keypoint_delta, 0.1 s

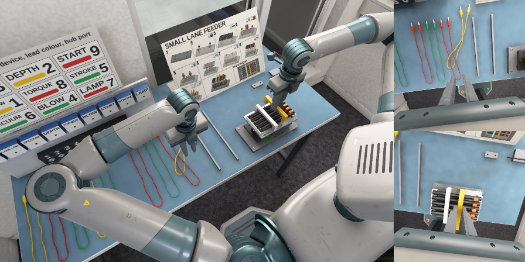R 288 752 576, 0 100 0, 87 0 49, 13. L -58 737 375, 0 100 0, 87 0 50, 22. Base. Camera 1775, -4 85 52, 100 4 0

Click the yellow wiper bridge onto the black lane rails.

R501512498510500507488500494 L500500500500500500500500500 B500500500
